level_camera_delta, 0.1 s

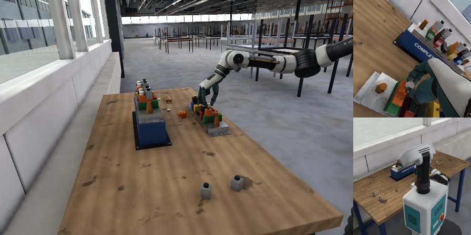R 138 324 966, 0 100 -1, -98 0 -22, 11, tips 15 35 124, 24 61 125, 5 61 125, -10 42 56, -22 42 51. Base. Camera 1327, -1 37 93, 100 4 0

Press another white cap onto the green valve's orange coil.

R501505501499500500489t502523490i498487495m500489495r500500500l501499501 B500500500
